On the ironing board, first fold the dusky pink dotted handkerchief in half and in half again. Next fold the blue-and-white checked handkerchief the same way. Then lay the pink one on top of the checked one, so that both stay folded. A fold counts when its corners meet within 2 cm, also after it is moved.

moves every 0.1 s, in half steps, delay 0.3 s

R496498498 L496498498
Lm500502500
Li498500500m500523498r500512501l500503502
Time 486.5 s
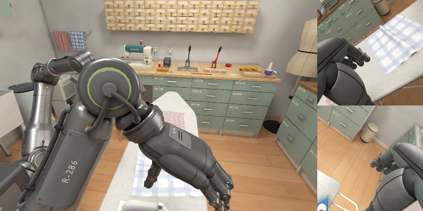C529 R516579299500600500599500487114t518487647i525624648m505625649r485625645l467623622e442587270 L452599406500600500401500513114t518513647i525376648m505376649r485375645l467377622e355571449

Li495500500m500552482r500549492l502526508
Li494500499m502562455r502569465l507563495
Lm503543450r503556438l509570461
Lm502517466r503524447l505542446
Ll501510460
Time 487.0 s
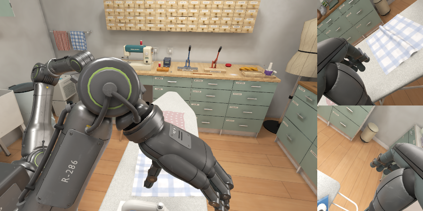C529 R516579299500600500599500487114t518487647i525624648m505625649r485625645l467623622e442587270 L452599406500600500401500513104t518513647i523376648m504405644r485397645l467386627e355572449

L499498497m500501493l500500485
R497500497 Lm500500495r500500498l501500497
Ll501500498
Ll501500498
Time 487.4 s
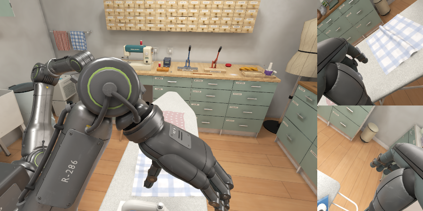C529 R516579299500600500599500487114t518487647i525624648m505625649r485625645l467623622e442587270 L452599406500600500401500513083t518513647i519376647m507448594r488452581l474455578e355572449

hold
Lt500497501i499510502l500499498
Lt500493501i499513502
Lt500491501i500514501
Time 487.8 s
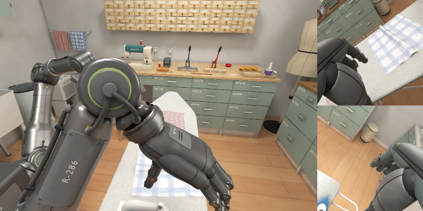C529 R516579299500600500599500487114t518487647i525624648m505625649r485625645l467623622e442587270 L452599406500600500401500513083t518513647i519376647m507448589r488452579l475455573e355571449

Lt500490500i500511500
R496498498 Lt500490500i500510500
Lt500490500i500510500
Lt500490500i500510500
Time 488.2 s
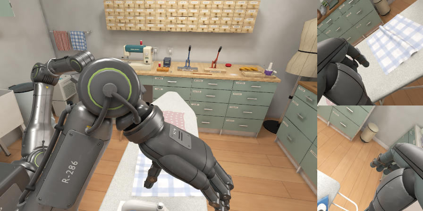C529 R516579299500600500599500487114t518487647i525624648m505625649r485625645l467623622e442587270 L452599406500600500401500513069t518506648i518390649m507448589r488452579l475454571e355571449

Lt500489500i500511500
Lt500490500i500511500
Lt500490500i500511500
Lt500490500i500505500
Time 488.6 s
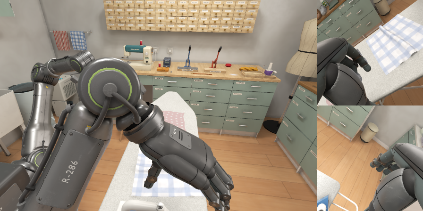C529 R516579299500600500599500487114t518487647i525624648m505625649r485625645l467623622e442587270 L452599406500600500401500513050t518493648i518403649m507448589r488452579l475454571e355571449

Lt500490500i500504500
Lt500501500
Lt501494499i501511498m500500498r500500498l500500498
Lt500499500i500501500m500501500r500500499l500500499
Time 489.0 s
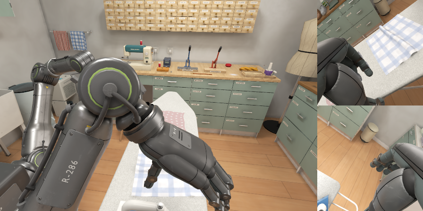C529 R516579299500600500599500487114t518487647i525624648m505625649r485625645l467623622e442587270 L452599406500600500401500513030t518480648i518415649m507448588r488452579l475454571e355571449

Lt499495500m500500501r500500501
Lt500495499i500502499m500500501r500500501
Lt501486497i501513497m500500497r500499497l501499498
Lt500499500i499498500m500499500r500499500l501500501
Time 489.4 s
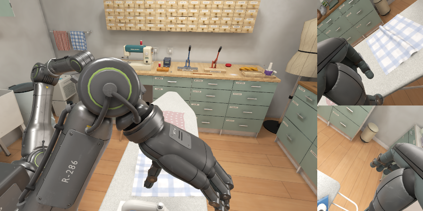C529 R516579299500600500599500487114t518487647i525624648m505625649r485625645l467623622e442587270 L452599406500600500401500513021t519474648i519422649m507448587r488452578l474454570e355571449

Lm500500501r500500501
Lm500500502
hold
hold
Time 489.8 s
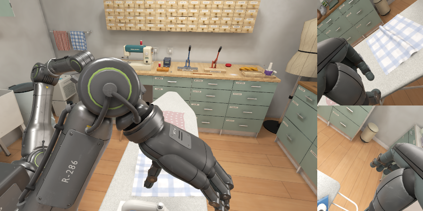C529 R516579299500600500599500487114t518487647i525624648m505625649r485625645l467623622e442587270 L452599406500600500401500513010t519465646i519426648m507448587r488452577l475453569e355571449

hold
L496496498
L495496498
hold
L495496498
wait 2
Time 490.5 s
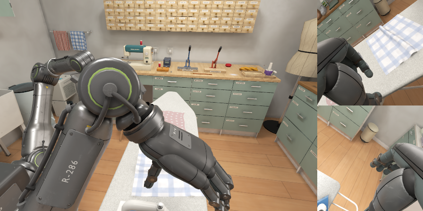C529 R516579299500600500599500487114t518487647i525624648m505625649r485625645l467623622e442587270 L452599406500600500401500513020t518471648i518418649m507448589r488452579l475454571e354571449

hold
R497496497 L497496497
R497492497 L497492497
R495484498e499486502 L499484497e504486500
R495476498e502480501 L498476499e505478502
R496466498e504472502 L498466499e507468505
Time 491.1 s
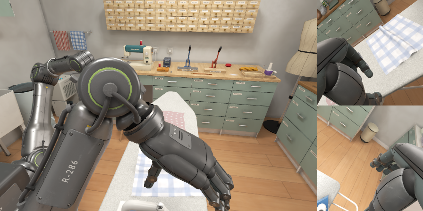C529 R516579299500600500599500487114t518487647i525624648m505625649r485625645l467623622e442587270 L452599406500600500401500513020t518471648i518418649m507448589r488452579l475454571e354571449

R496460498e502462501 L496458498e505462504
R496452498e499452502 L496450498e504452502
R496442498e497442503 L496442498e503444499
R497434497e491430505 L496434498e502436495
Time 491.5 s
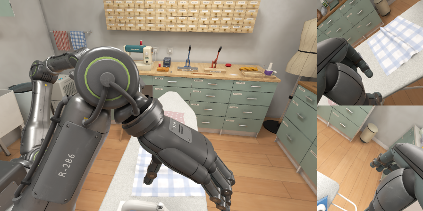C529 R516575299500600500599500487114t518487647i525624648m505625649r485625645l467623622e442584270 L452595406500600500401500513020t518471648i518418649m507448589r488452579l475454571e354568449

R497428497e487422505 L498428499e500432491
R497430497e489426506 L497430497e501434492
R496432498e491430505 L497432497e502436495
R496438498e498438504 L497438497e503440499
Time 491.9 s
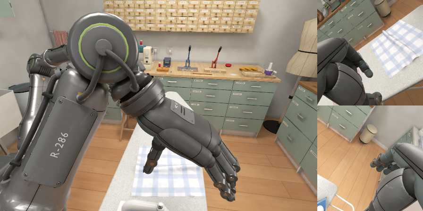C529 R516566299500600500599500487114t518487647i525624648m505625649r485625645l467623622e442576270 L452587406500600500401500513020t518471648i518418649m507448589r488452579l475454571e354560448

R496440498e499442502 L498440499e504442502
R496442498e499442502 L498440499e504442502
R496440498e498440504 L498438499e504442500
R496438498e497438503 L496436498e503440499
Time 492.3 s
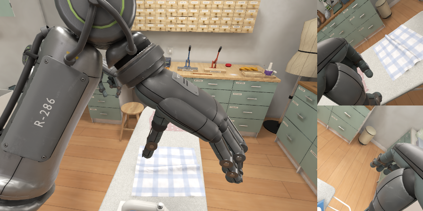C529 R516556299500600500599500487114t518487647i525624648m505625649r485625645l467623622e440564270 L452576406500600500401500513020t518471648i518418649m507448589r488452579l475454571e354550447

R497440497e499440502 L496438498e504440502
R495440496e499440502 L496438498e504440500
R497442497e499442502 L497440497e504442502
R497438497e497438503 L497438497e503440499
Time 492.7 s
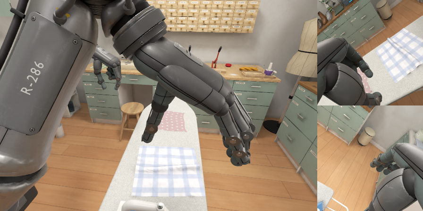C529 R516547299500600500599500487114t518487647i525624648m505625649r485625645l467623622e440555271 L452567406500600500401500513020t518471648i518418649m507448589r488452579l475454571e354541447

R496440498e499440502 L497440497e504440502
R495436498e497436503 L496436498e504438500
R495438498e499440502 L496438498e504440502
R496436498e497436503 L496436498e503438499
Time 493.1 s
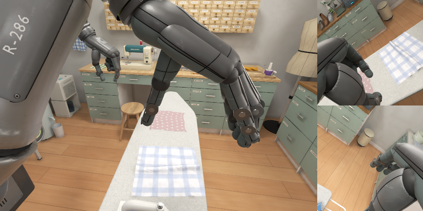C529 R516538299500600500599500487114t518487647i525624648m505625649r485625645l467623622e441546270 L452558406500600500401500513020t518471648i518418649m507448589r488452579l475454571e354532447

R496438498e499440502 L496438498e504440502
R497438497e497436503 L497436497e504438500
R495440496e499440502 L496438498e504440502
R495442496e499442502 L497440497e504442500
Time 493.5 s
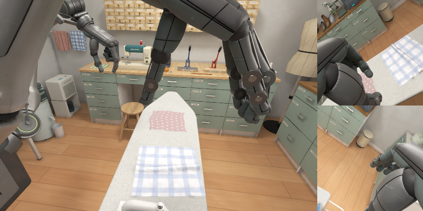C529 R516528299500600500599500487114t518487647i525624648m505625649r485625645l467623622e441537270 L452548406500600500401500513020t518471648i518418649m507448589r488452579l475454571e354522447

R495440498e497438503 L496438498e504442500
R495442498e498440504 L496440498e504442500
R496442498e498442504 L498442499e505444502
R495442498e499442502 L496442498e505442502
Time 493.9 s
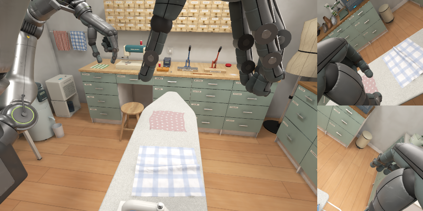C529 R516519299500600500599500487114t518487647i525624648m505625649r485625645l467623622e441528270 L452539406500600500401500513020t518471648i518418649m507448589r488452579l475454571e354513447

R497440497e498440504 L497440497e504442500
R497440497e498438504 L497438497e504440500
R495436496e497434503 L497436497e503438497
R495438498e498438504 L496438498e504440500
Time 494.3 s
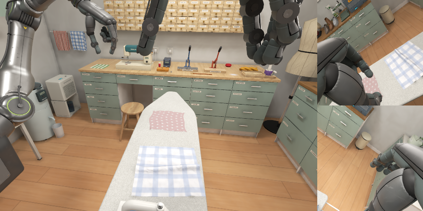C529 R516510299500600500599500487114t518487647i525624648m505625649r485625645l467623622e441519270 L452530406500600500401500513020t518471648i518418649m507448589r488452579l475454571e354504447

R495438498e497438503 L496438498e504440500
R495440498e498440504 L496438498e504440500
R496442498e499442502 L496440498e504442500
R495442496e499442502 L497440497e504442500
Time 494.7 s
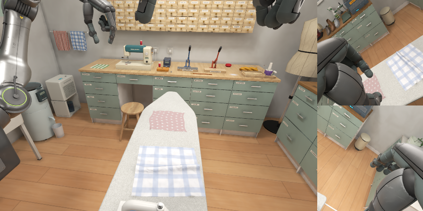C529 R516500299500600500599500487114t518487647i525624648m505625649r485625645l467623622e441509270 L452521406500600500401500513020t518471648i518418649m507448589r488452579l475454571e354495447

R495442496e499442502 L497442497e505444502
R495442496e498440504 L497440497e505442502
R495442498e501444503 L496442498e505444502
R495448498e505450502 L496446498e508446508
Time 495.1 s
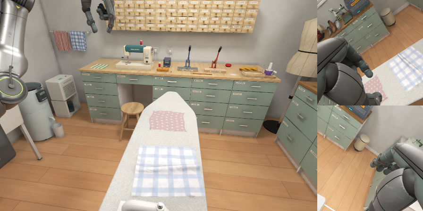C529 R516492299500600500599500487114t518487647i525624648m505625649r485625645l467623622e441500270 L452512406500600500401500513020t518471648i518418649m507448589r488452579l475454571e354486447

R495454498e511460500 L496454498e509452510
R496464498e509468500 L496462498e509462509
R497472497e504474502 L497472497e507472505
R497482497e499480502 L497480497e505482502
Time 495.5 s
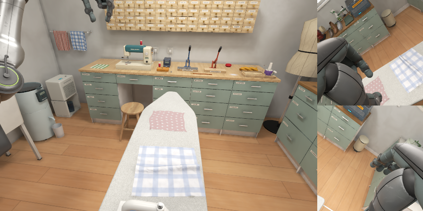C529 R516483299500600500599500487114t518487647i525624648m505625649r485625645l467623622e441492270 L452503406500600500401500513020t518471648i518418649m507448589r488452579l475454571e354477448

Re497486503 Le503490499
hold
hold
hold
